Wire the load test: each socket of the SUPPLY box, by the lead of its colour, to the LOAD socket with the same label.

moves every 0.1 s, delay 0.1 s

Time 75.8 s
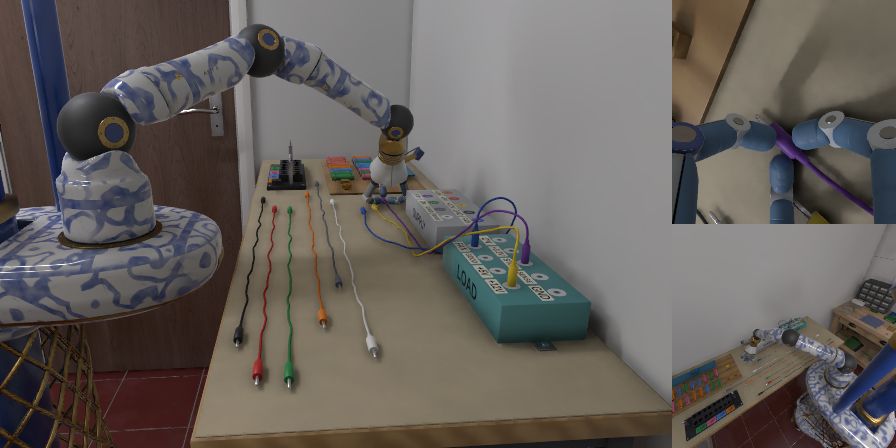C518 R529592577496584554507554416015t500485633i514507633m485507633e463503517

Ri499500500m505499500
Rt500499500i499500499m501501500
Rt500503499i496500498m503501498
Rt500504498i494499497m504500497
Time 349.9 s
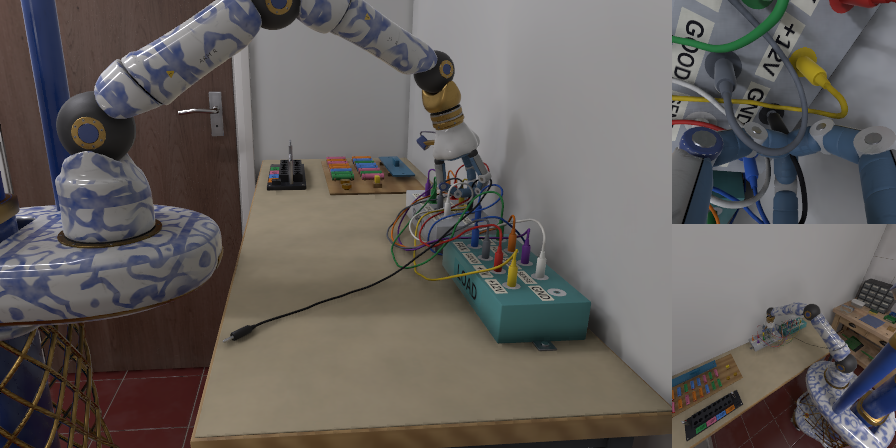C518 R566571509535594503594465507000t500497632i507506633m493506633e475483475

R501520500
R501520500
R502523500t500512491i482487485m518487485
R502523500
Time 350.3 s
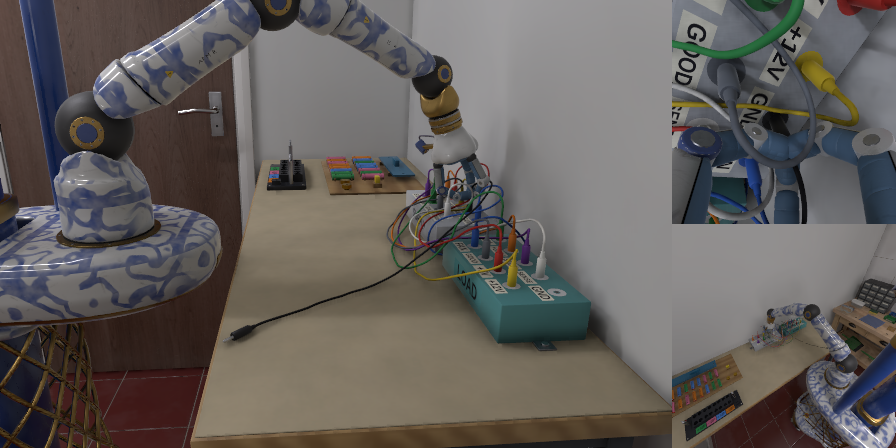C518 R565572509535594503593465507000t500498630i505506631m494506631e475484476

R502522500500500502500t500511492m517487486
R502517500t500506496i488490491m512490491
R502511500t500495500i499496498m501496498
R502504500t500488502i507501501m493501501
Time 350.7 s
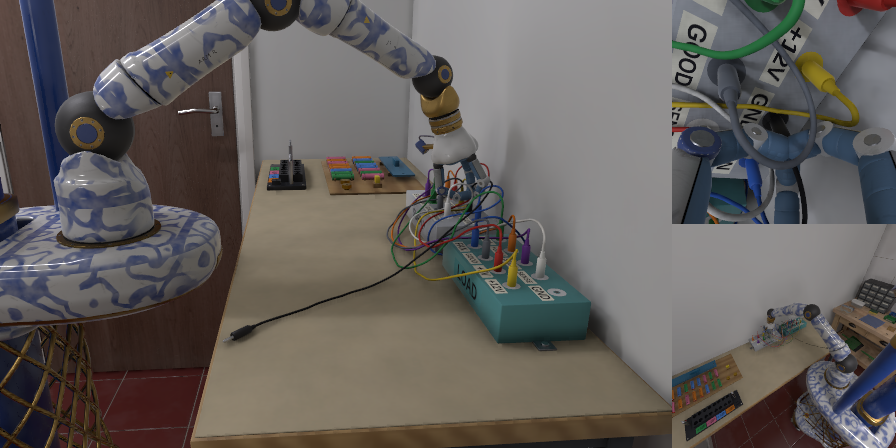C518 R565572509535594504594465507000t500497630i505506631m494506631e476484475

R501499500t500487503i508502502m492502502
R501495500t500488504i509503503m492503503
R501495499i505502502m493503504
R500497499t500500501i501501500m495502502
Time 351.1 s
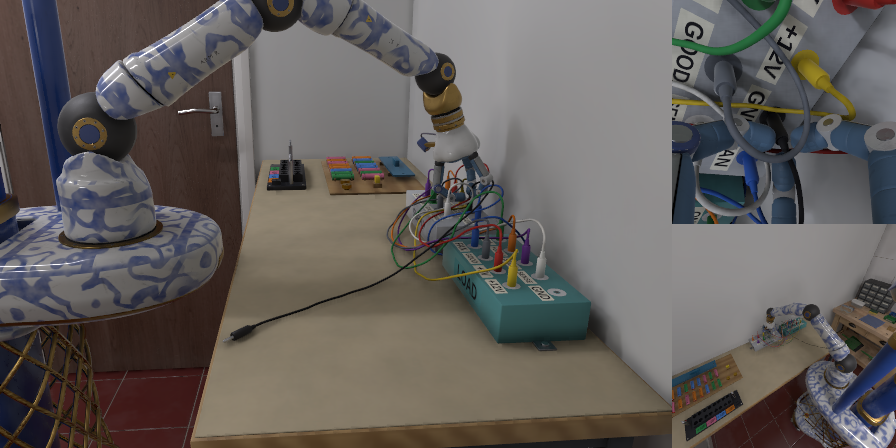C518 R566571509534594503594466507015t500483633i513507633m487507632e475484475

Rt500502500
Ri499500500
Rm500500501
R499498500t500497499i503502500m497502500
R492490499499498502500t500494500i506503500m494504500
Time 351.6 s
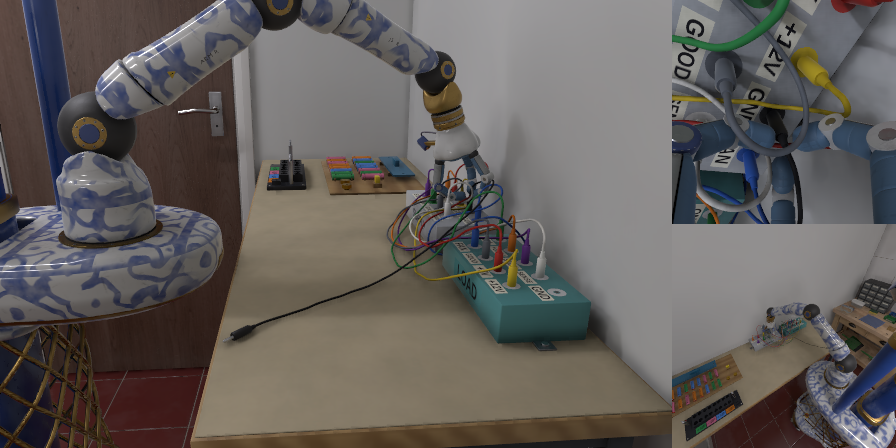C518 R566571509534594503594466507017t500484633i513508633m483509634e475483475

R483481497498496504500i505503500m494504499
R472473490497494507500t500497500m496503499
R462469482495492510500
R458473472495491511500m501500500
